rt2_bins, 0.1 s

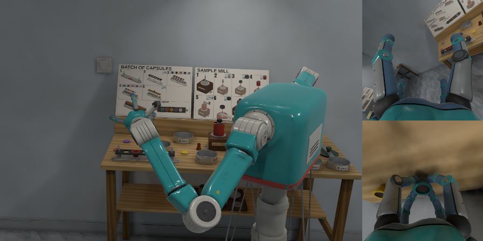R 194 -855 20, 8 -24 -97, 86 -47 19, 27, tips 0 -20 122, 21 0 122, 0 20 123, -21 0 122. L 416 376 385, 72 -69 -7, -69 -72 2, 126, tips 0 73 123, 73 0 123, 0 -73 123, -73 0 123. Base. Camera -413 1485 844, 47 -82 -32, -86 -51 4

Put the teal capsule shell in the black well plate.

0 128 128 134 128 128 128 199 128 128 128 128 128 128 128 126 127 128 128 128 128 128 128 128 128 128 0 128 128 128 128 128 128 128 128 128 128 128 128 128 128 128
